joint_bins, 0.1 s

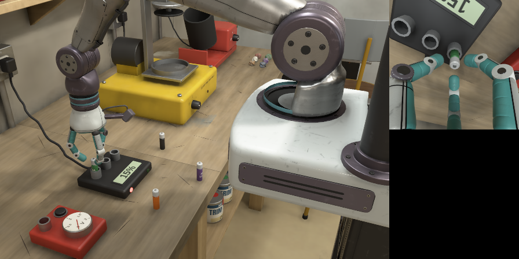R joints -2 65 83 32 -88, 490 20 82, 0 0 -100, 0 100 0, 30, tips 0 -22 123, 18 11 122, -19 11 123. Torso joints 817. Camera 2 610 566, 33 -80 -49, -93 -38 0

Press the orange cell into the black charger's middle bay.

127 117 145 122 129 90 128 128 128 128 128 128 128 128 128 128
